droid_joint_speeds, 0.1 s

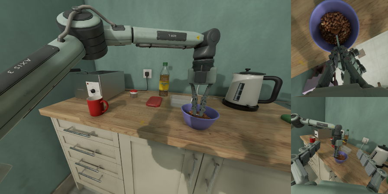R joints 30 69 44 138 -72 70 26, 362 -223 1235, 76 65 -7, 64 -76 -6, 116. L joints 126 7 -108 73 -49 86 45, 544 -68 1010, -2 -8 -100, -26 -96 8, 8. Torso joints 287. Head 17 20. Camera 157 28 1188, 90 28 -34, 30 -95 0

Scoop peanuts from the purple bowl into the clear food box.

[0.00, 0.00, 0.00, 0.00, 0.00, 0.00, 0.00, 0.00, 0.22, 0.25, -0.04, 0.66, -0.36, -0.58, 0.33, 1.00, 0.000, 0.00, 0.00]
